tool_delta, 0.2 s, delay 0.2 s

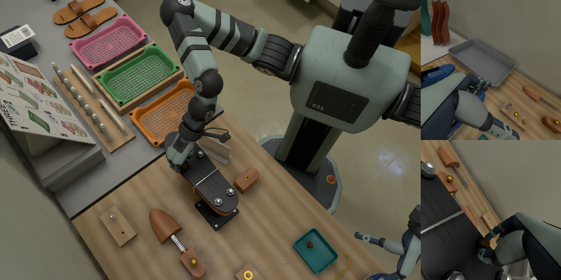R -78 908 408, -1 100 1, -66 0 -75, 9, tips 13 24 105, 13 55 105, 5 37 62, -8 34 55. L 313 738 121, -78 61 11, -14 -33 93, 81, tips 13 10 103, 18 -89 104, 3 -89 105, -11 -90 102. Base. Camera 1093, 0 88 48, 100 0 0

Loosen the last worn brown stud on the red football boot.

R500500499500500514491t501505499i501494499m500500500r500500500 L500501500 B500500500
